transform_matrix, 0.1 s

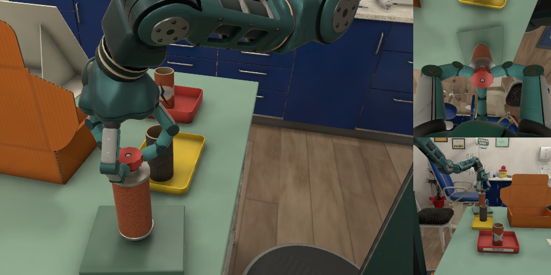R 271 482 1016, -1 0 -100, -100 -4 1, 33, tips 0 -24 135, 22 13 135, -21 12 135. Base. Camera -33 720 1320, 48 -67 -56, -80 -60 4
matrix: 0.036 -0.999 -0.011 0.271 -0.999 -0.036 0.004 0.482 -0.004 0.010 -1.000 1.016; gripper: 0.033; thumb: 0.000 -0.024 0.135; index: 0.022 0.013 0.135; middle: -0.021 0.012 0.135
base: 0.000 0.000 0.000

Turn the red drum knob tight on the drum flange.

matrix: -0.437 -0.899 -0.001 0.271 -0.899 0.437 0.003 0.482 -0.003 0.002 -1.000 1.016; gripper: 0.018; thumb: 0.000 -0.018 0.132; index: 0.014 0.008 0.131; middle: -0.012 0.007 0.130
